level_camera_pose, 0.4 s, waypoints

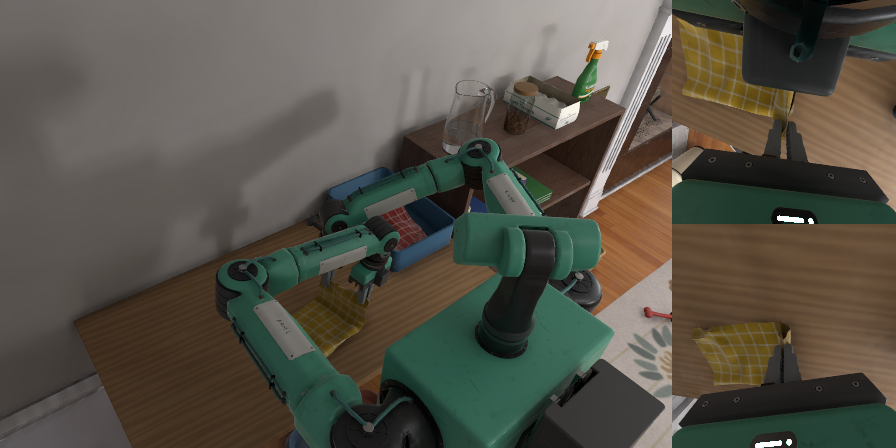R 19 1079 993, -7 99 -9, 64 11 76, 3. L 112 1066 931, -11 99 -5, 65 11 75, 8. Base. Camera 1158, 3 66 75, 100 -4 0
R505770498493599491564511576003 L528767483489599495565511575008 B500500500

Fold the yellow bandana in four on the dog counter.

R498765490501600499565500576003 L520762474497600504566499576006
